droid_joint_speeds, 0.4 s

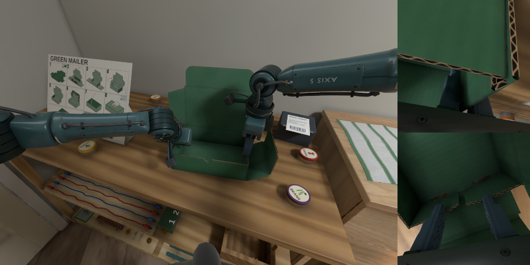R joints 115 28 -121 92 -69 71 -17, 501 -138 78, 4 1 -100, 95 -32 4, 49. L joints 87 33 -97 104 51 -68 72, 554 87 34, 59 -9 -80, 15 99 0, 10. Torso joints 261. Base. Head 2 38. Camera 114 3 422, 79 3 -61, 4 -100 0

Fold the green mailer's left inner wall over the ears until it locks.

[0.00, 0.00, 0.00, 0.00, 0.00, 0.00, 0.00, 0.55, -0.03, -0.01, -0.01, -0.02, -0.03, 0.02, 0.01, 0.92, 0.000, 0.000, 0.000, 0.000, 0.00, 0.00]
